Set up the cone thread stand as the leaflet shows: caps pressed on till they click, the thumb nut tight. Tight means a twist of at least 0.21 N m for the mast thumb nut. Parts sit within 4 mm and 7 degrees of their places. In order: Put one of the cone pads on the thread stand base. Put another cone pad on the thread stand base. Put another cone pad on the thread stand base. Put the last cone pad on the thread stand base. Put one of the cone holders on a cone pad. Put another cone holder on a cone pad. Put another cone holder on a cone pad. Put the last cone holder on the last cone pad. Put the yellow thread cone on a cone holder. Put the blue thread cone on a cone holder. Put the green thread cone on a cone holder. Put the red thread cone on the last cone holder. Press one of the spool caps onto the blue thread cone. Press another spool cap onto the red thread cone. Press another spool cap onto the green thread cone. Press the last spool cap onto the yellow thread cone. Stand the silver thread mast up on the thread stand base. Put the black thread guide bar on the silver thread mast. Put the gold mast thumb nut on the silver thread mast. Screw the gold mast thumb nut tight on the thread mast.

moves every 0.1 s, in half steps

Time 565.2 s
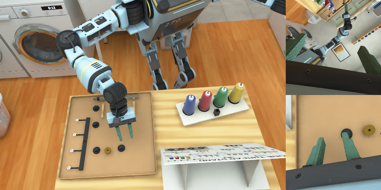C556 R462733351512587451403500476036e407673436 L629674415409538485480427434110e649674491

R456514474
R481506488
hold
hold
hold
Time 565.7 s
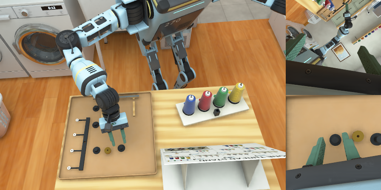C556 R457734348512586451403500476036e406674437 L629674415409538485480427434110e649674491

hold
R502526496
R502552494
R500560494
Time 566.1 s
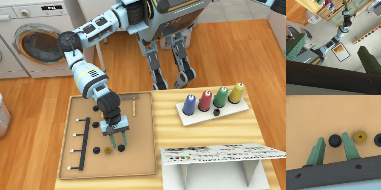C556 R457742347512587451403500476036e408674435 L629674415409538485480427434110e649674491

R502552498
R500530500
hold
hold
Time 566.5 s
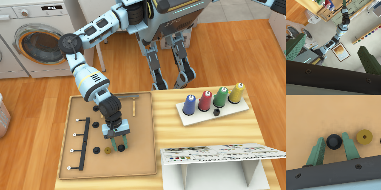C556 R457747347512586451403500476036e409676434 L629674415409538485480427434110e649674491

R500500502500500500464
hold
R500500500
hold
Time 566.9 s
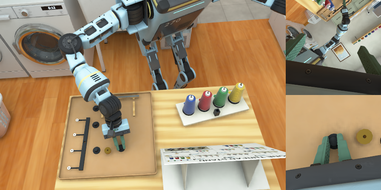C556 R457747347512586451403500476017e409676434 L629674415409538485480427434110e649674491

R502496500
R500484500
R500470498
R500466500
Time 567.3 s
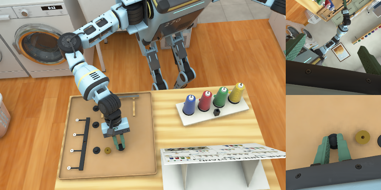C556 R457743347512586451403500476016e408675434 L629674415409538485480427434110e649674491

R500470500
R500482500
hold
hold
hold
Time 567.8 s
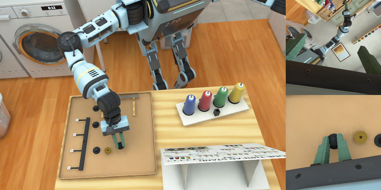C556 R457740347512586451403500476016e408675435 L629674415409538485480427434110e649674491

R523490516
R550480534e500490496
R570472548
R582466555
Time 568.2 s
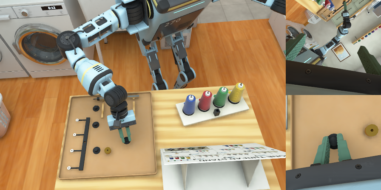C556 R466736354512586451403500476016e408673435 L629674415409538485480427434110e649674491

R586466559
R586466561
R586468559
R586466559e533478464
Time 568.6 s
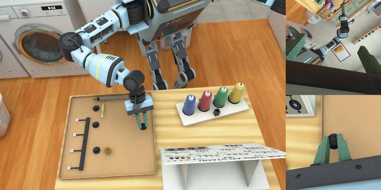C556 R485728366512586451403500476016e412672430 L629674415409538485480427434110e649674491

R588466559
R586466559
R586468559
R586466559500500500500
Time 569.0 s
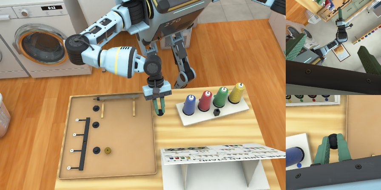C556 R504721379512587451403500476016e423667421 L629674415409538485480427434110e649674491

R586466557e576470456 Le500500500
R586466557e584464458
R588466559e591466461
R584468557e593472467
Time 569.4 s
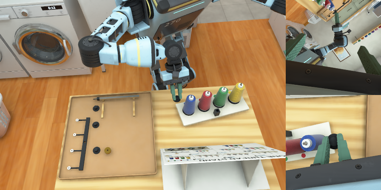C556 R523714392512587451403500476016e440660412 L629674415409538485480427434110e649674491

R570472548500500500500e580474476
R553478536e561480485
R529488520e537486495
R510498507e512492499
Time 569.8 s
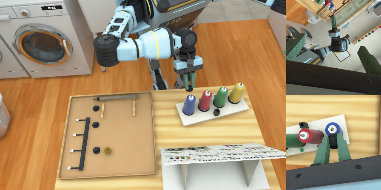C556 R535709400512587451403500476016e454656408 L629674415409538485480427434110e649674491

hold
hold
hold
hold
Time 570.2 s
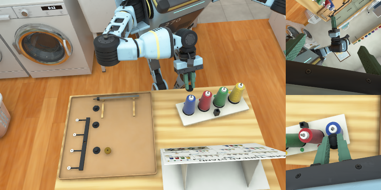C556 R535709400512587452403500476016e454655408 L629674415409538485480427434110e649674491

R504500480
R507500462500500498500
R507506462
R506514472502500498500
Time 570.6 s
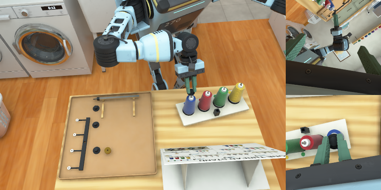C556 R536709394513587452403501476016e454657408 L629674415409538485480427434110e649674491

R503518484
R500520494
R500522500
R500526502
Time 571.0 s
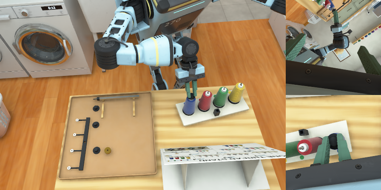C556 R537713392513587453403502476016e454659408 L629674415409538485480427434110e649674491

R500526500
R498532500
R498534500
hold
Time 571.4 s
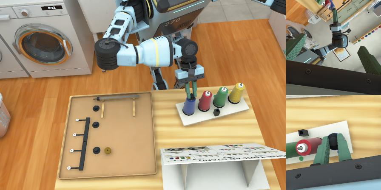C556 R537715392514586450403502476017e454661407 L629673416409538485480427435110e649674491

hold
hold
R498514500
R498502500
R498498500
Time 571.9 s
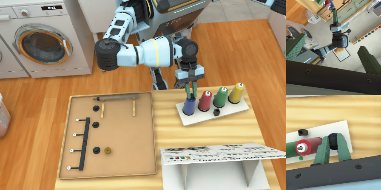C556 R537715392513587452403502476017e454660407 L629674415409538485481427434110e649674491

hold
hold
hold
R500498500500500500517
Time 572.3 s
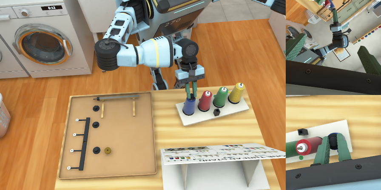C556 R537715393513587453403502476017e454660407 L629674415409538485480427434110e649674491

R498496504
R494478522e498482504
R487458535e491470507
R472448520498502502500
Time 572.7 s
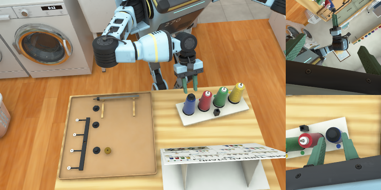C556 R535709397513587452403502476034e453657408 L629674415409538485480427434110e649674491

R452452494498504504500
R430480470500506504500
R413514457500506500505
R404530450500504500500
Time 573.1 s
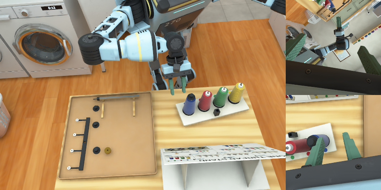C556 R518707390510586451402500480039e439658413 L629674415409538485481427434110e649674491

R402530450500504500497e408532545
R403530452500504500500e416530550
R405530452500504500500e422532552
R404532450500504500500e432532553
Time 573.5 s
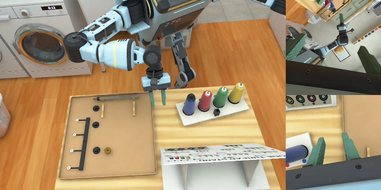C556 R497713380509587451402500483036e420665423 L629674415409538485481427434110e649674491

R404532450500504500500e438526553
R405530452500504500500
R406530450500506500500
R406530450
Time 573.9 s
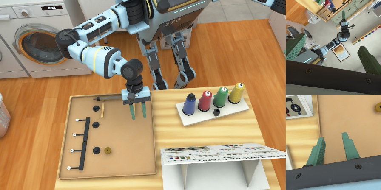C556 R476720369507587451401500486036e408670435 L629674415409538485480427434110e649674491

R405530452500504500500
R403530452500506500500
R406530450
R406530450500504500500
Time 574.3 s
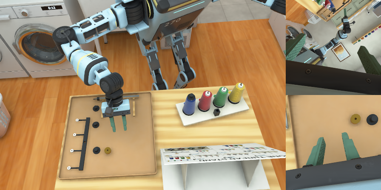C556 R455726358506587451401500489036e402673442 L629674415409538485480427434110e649674491

R405528452500506500500
R403528452
R405528452498504502500
R421526460498504502500
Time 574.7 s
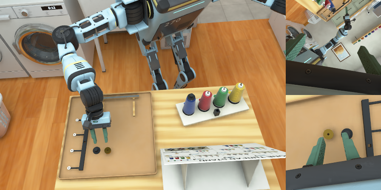C556 R435733348504587450400500492036e401674445 L629674415409538485480427434110e649674491

R440520469500504500500
R469510484
R490502495
hold
hold
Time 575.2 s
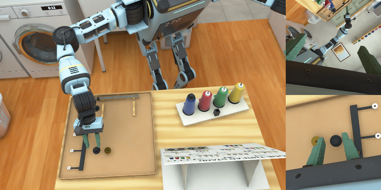C556 R429734345503587450400500494036e401674444 L629674415409538485480427434110e649674491

hold
hold
hold
R502500500
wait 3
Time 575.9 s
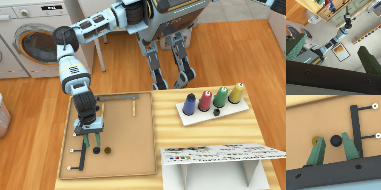C556 R429734345503587450400500494036e401674444 L629674415409538485480427434110e649674491

R500528500
R498554500
R498562500
R498552500
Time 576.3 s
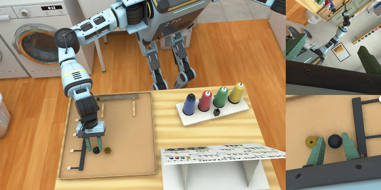C556 R429745345503587450400500494036e403675442 L629674415409538485480427434110e649674491

R500530500
hold
R500500502
R500500502500500500464
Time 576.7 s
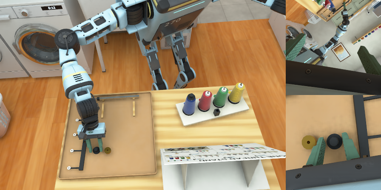C556 R429747345503587450400500494036e403676441 L629674415409538485480427434110e649674491

hold
hold
hold
R500498500
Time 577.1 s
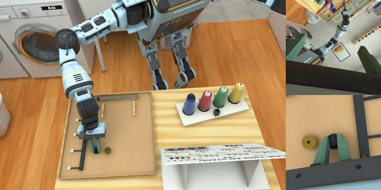C556 R429747345503587450400500494017e403676441 L629674415409538485480427434110e649674491

R500484500
R500470498
R500464498
R500468500
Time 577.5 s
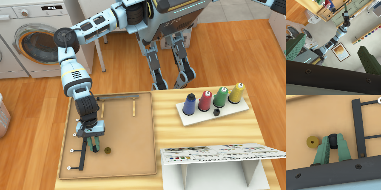C556 R429741345503586450400500494017e402675442 L629674415409538485480427434110e649674491

R500482500
hold
hold
R525492518500498500500
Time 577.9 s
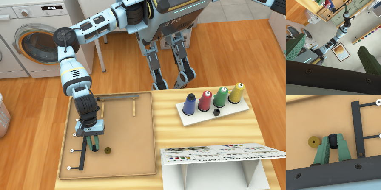C556 R429740345503587450400500494017e402675443 L629674415409538485480427434110e649674491

R551482538
R570474552500498500500
R582472559500496500500
R585472563500496500500
